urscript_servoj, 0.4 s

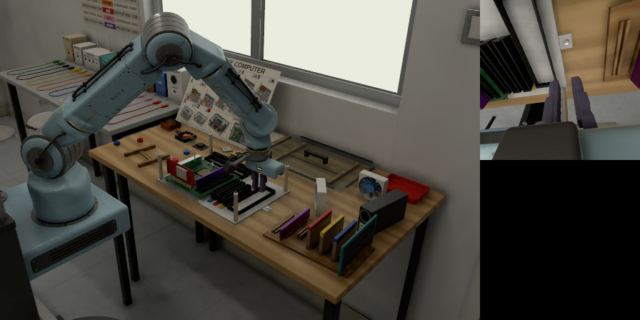R joints 57 44 28 104 -42 46 -25, 466 -311 87, 0 0 -100, 2 -100 0, 15. Torso joints 476. Base. Camera -375 -1028 742, 65 60 -46, 68 -73 0
servoj([0.9928, 0.7632, 0.4889, 1.8186, -0.7414, 0.8031, -0.4326])
rq_move(202)
set_torso([0.476])
set_base([0.000, 0.000, 0.0000])

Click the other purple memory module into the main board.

servoj([1.0917, 0.8898, 0.4755, 1.5324, -0.7572, 0.9793, -0.7343])
set_base([0.000, 0.000, -0.0001])
